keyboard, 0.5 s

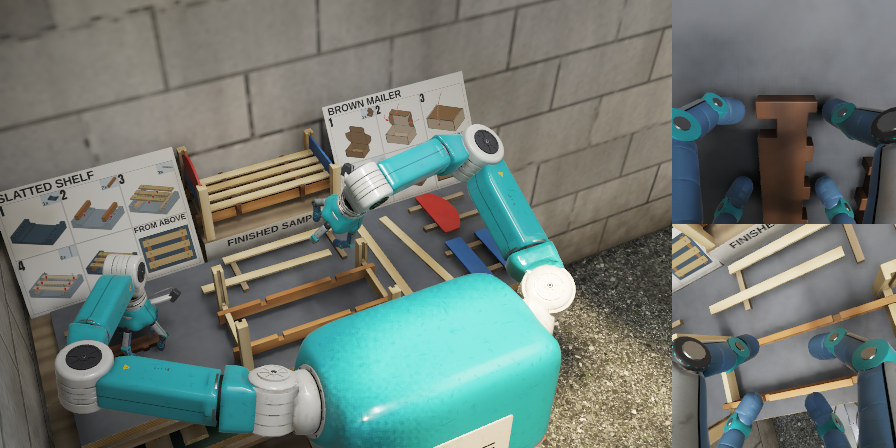R -33 1005 1128, -37 84 40, 63 55 -55, 49, tips 0 -31 123, 31 0 123, 0 31 123, -31 0 123. L -441 1256 1051, -1 100 -1, 94 0 -34, 71, tips 0 42 123, 43 0 123, 0 -42 123, -42 0 123. Base. Camera 1293, -1 66 75, 100 2 0

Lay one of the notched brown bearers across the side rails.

L> d2 f1 s1 x14 thumb 0 -8 0 index -8 0 0 middle 0 8 0 ring 8 0 0
